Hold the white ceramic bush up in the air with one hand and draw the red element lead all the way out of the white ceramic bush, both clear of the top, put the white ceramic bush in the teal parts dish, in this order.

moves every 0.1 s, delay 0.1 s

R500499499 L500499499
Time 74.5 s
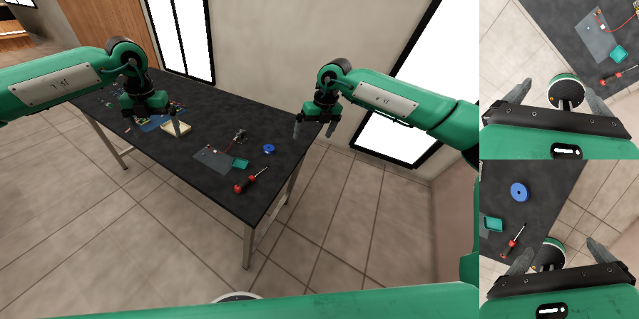C545 R567598376500600500600500505110e631554309 L438584361500600499600500505110e367540302

R498500499501499499500 L501501501500499500500
R494501500502498498460 L503505503500497500460
R487504501504497495460 L508512509499493499460
R479507503506495492460 L512519516498489499460
R472509504508492489460 L516526522498485498462
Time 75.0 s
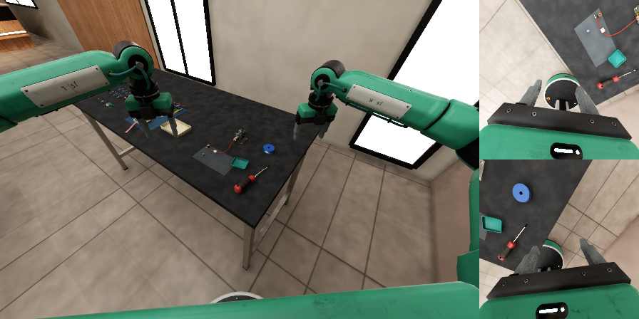C545 R562600378507600505599493509066e627554313 L441589366501600497599500515069e371542306

R467511505509491488460 L520531526498482498500
R465511505510491487479 L522532528498481498500
R464511505510490486500 L522532528498481498500
R464511505510490486500 L522533528499481498500
R464510505510490487500 L521533528499481498500
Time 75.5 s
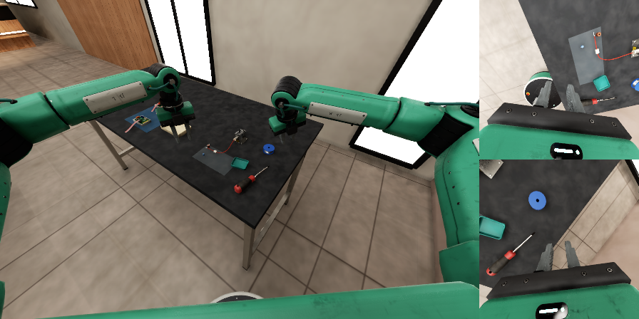C545 R544607381528593524591466523024e611553324 L452606380505600493588498547032e385550316

R464510505510490487500 L521532528498481498500
R465510505510490487500 L522532528498481498500
R464510505511490487500 L523532529498481498500
R463509505511490487500 L523532529499481498500
R463509505510491487500 L521531528499481498500
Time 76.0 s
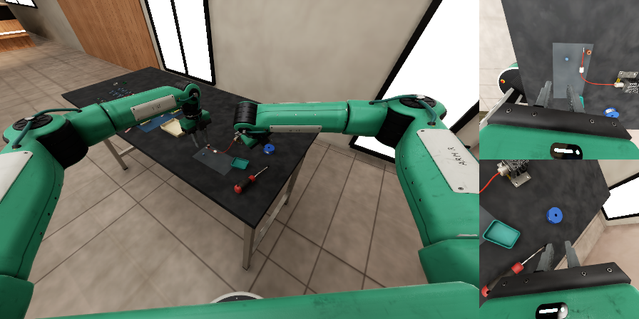C545 R527612384542579545577443529024e594553332 L463623394510599491569499572032e399558323

R463509505510491486500 L519529526499483498500
R463509505510490486500 L516523521499486498500
R462509505510490487500e446496505 L513516515500489499500
R462508504510490487500e445493501 L509510509500493499500
R462508504511490487500 L504504505501496500500e515503503
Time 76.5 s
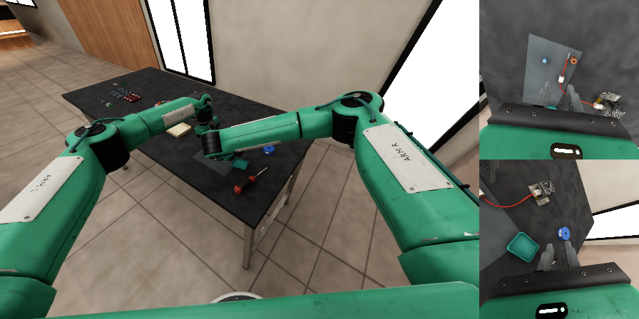C545 R505619388550555567552419528024e561552337 L472637405515598491547500588032e420568329

R462509505510490487500 L501502501e509503502
R462507505510490487500 L501497500501500500500e506499501
R464509503509490488500
R467508503508491489500
R474505503507493491500
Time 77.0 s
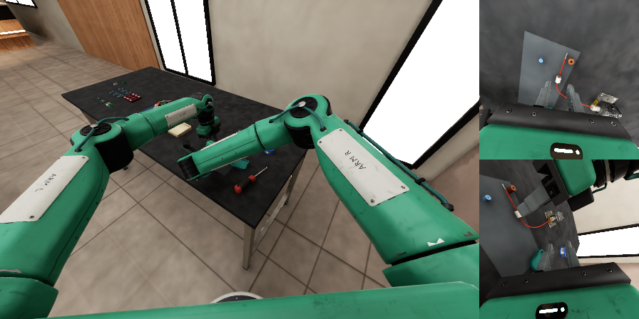C545 R486623392547531583526406520024e537556334 L473637406515599492546500589032e421567329

R481504501505495493500 L501498499
R489502501503497496500
R495500500502498498500
hold
hold
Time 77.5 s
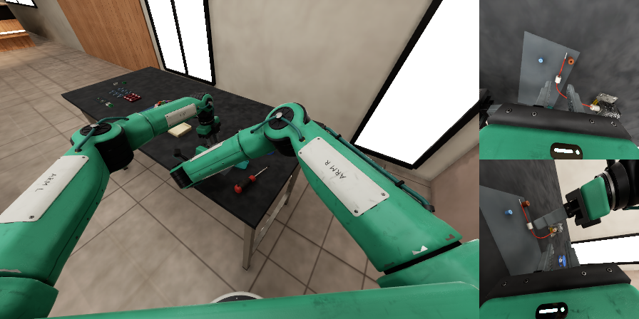C545 R479624393545522587518403516024e530559332 L473637406515599492546500589032e421567329

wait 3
R502499498 L501498498
L501498497
hold
R501498499
hold
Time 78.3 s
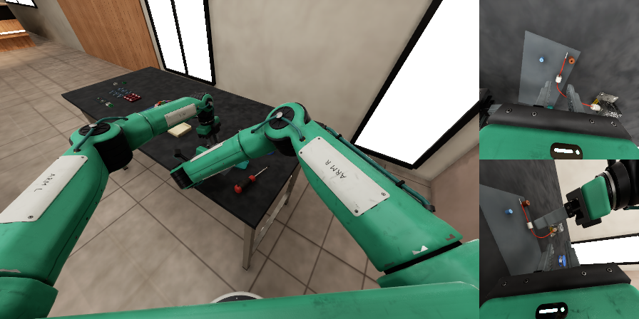C545 R480624392545522587518403516024e530558332 L473637406515599492546500589032e420567329

hold
L501501498
L500506498500501500500
L499512499500502500500
L499516499500503500500
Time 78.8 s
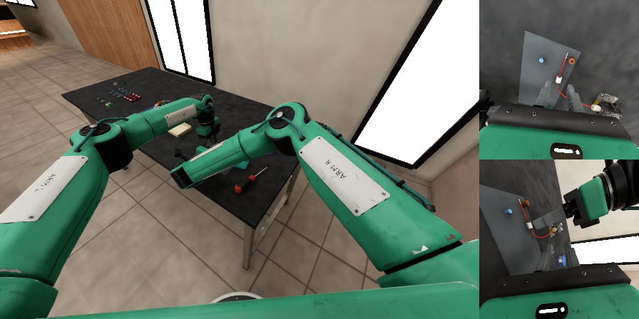C545 R480624392545522587518403516024e530558332 L473638406515598492547500588032e420568329

L499515498500503500500
L499510498500502500500
L499505499
L500501499500501500500
hold
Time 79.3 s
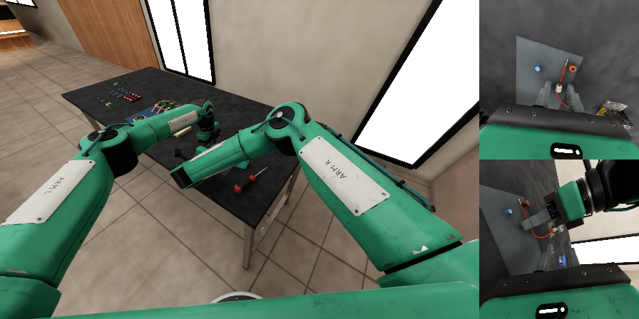C545 R480624392545522587518403516024e530558332 L472645406515598491550500587032e423572329

hold
L500499498501500501468
hold
L500499498500500500500
hold
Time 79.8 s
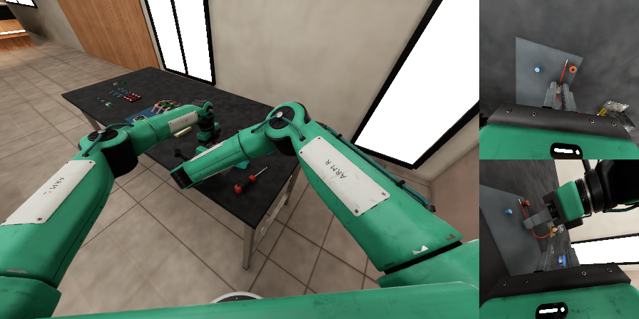C545 R480624392545522587518403516024e530558332 L472645406515599492551500586011e422571329

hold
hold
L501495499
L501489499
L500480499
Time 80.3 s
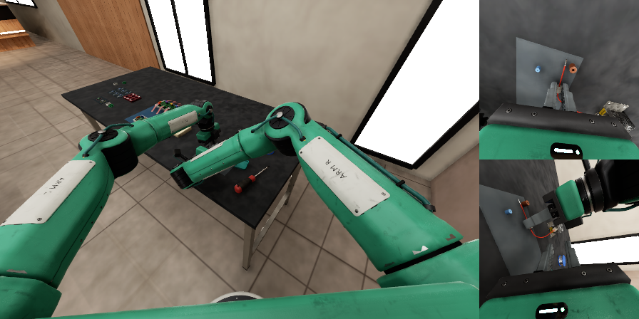C545 R480624392545522587518403516024e530558332 L472644406515598491551500586011e422571329

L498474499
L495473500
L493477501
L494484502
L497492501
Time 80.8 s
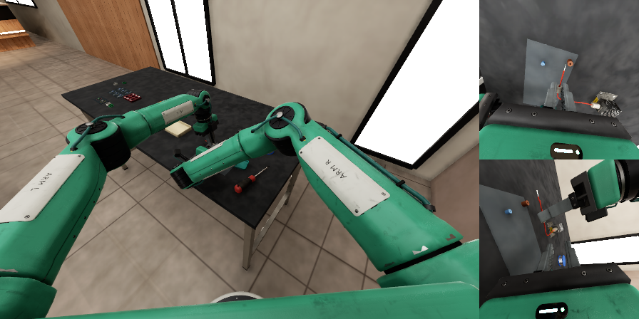C545 R480624392545522587518403516024e530558332 L470633407515598491551500586011e419565329

hold
hold
hold
hold
R500502504499501503500
R498507510498503505500
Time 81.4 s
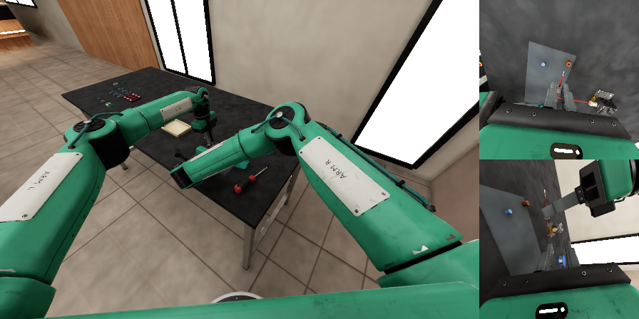C545 R480624392545522587518403516024e530558332 L469631407515598491551500586011e419565329

R497512518497505509500
R496515523496505511500
R499513523496504509500
R502510518497503506500
R504506511
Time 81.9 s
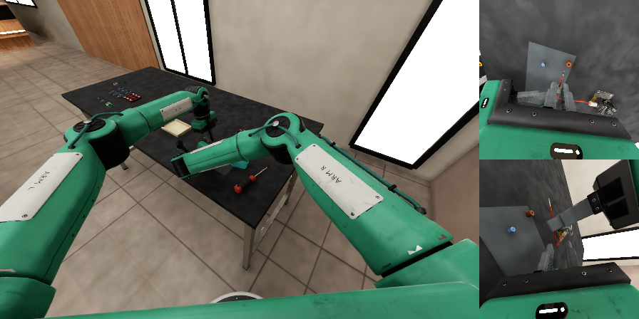C545 R479631403548535581534408519024e528566331 L469631407515598491551500586011e419565329

R504502505 L500498498
R502500502
hold
R501499499
R501498499500500500476
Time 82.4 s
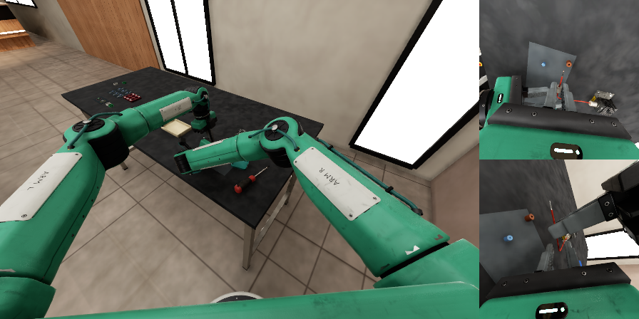C545 R479633406547536580536409520024e528567331 L469631407515598491551500586011e419564329

hold
hold
hold
hold
hold
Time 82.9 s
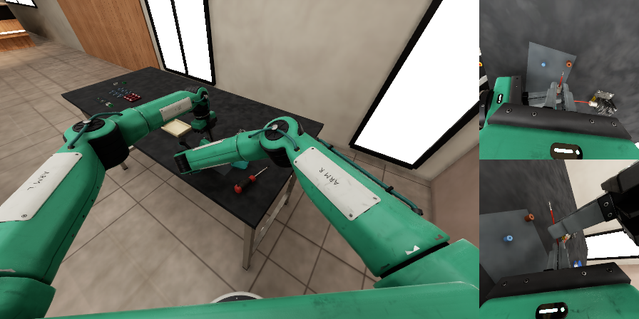C545 R479633406548536580535409520001e528567331 L469631407515598491551500586011e419564329

hold
R504499498 L501499499
R506499497
R511499496e511501503 L501499500
R514499495e514500504 L501498501
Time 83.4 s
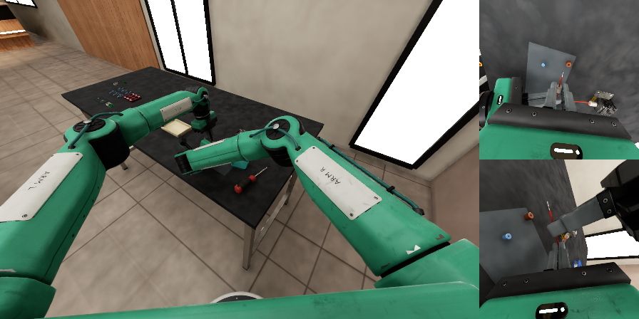C545 R481633405547536580536409520001e531566332 L469631408515598491551500586011e420565329

R516499495e514500505 L502498502
R517499494 L502499502
R517500494 L501499502
R517498494 L501498502
R516499494 L501499502
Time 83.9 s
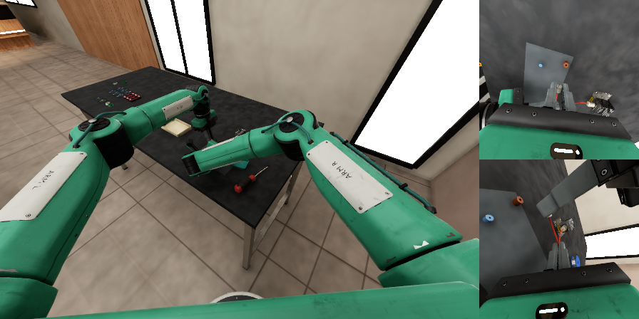C545 R489632402547536580536409520001e539563334 L469631409515598491551500586011e423564329

R515499495 L501499502
R512499496
R508499497 L501499500
R504499497
L500498498
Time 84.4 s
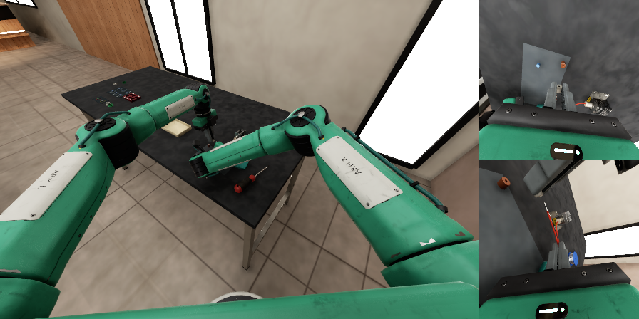C545 R494632401547536580536409520001e544561336 L469631411515598491551500586011e425565330

hold
hold
hold
hold
R497502499498500502500
R492506499495500504500
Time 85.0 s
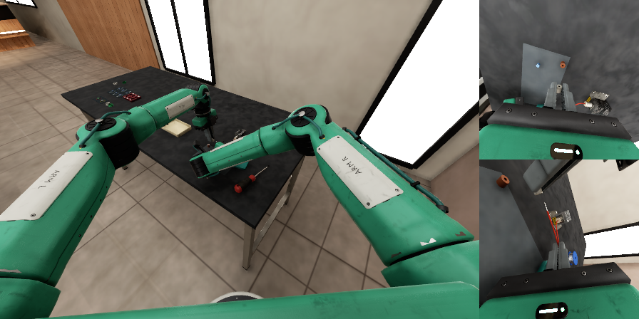C545 R494632400547536580536409520001e544561336 L469631411515598491551500586011e425564330

R488511498491500505500
R485514498488500506500
R487511498490500506500
R491506499494500504500
R496503499497500502500
